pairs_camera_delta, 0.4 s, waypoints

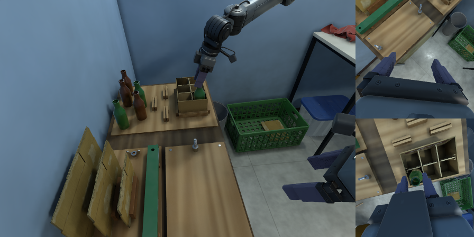R 82 -151 803, -25 70 67, 3 -69 73, 40. L 258 117 405, -33 35 88, 77 -44 47, 94. Base. Camera 593, -7 -73 -68

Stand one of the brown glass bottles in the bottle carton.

R: position x=-71 y=-4 z=-18 rotation rx=-0.4 ry=+0.3 rz=+0.6 grip=+3 | L: position x=+0 y=+0 z=+0 | base forward=+0 left=+0 turn_left=+0.0
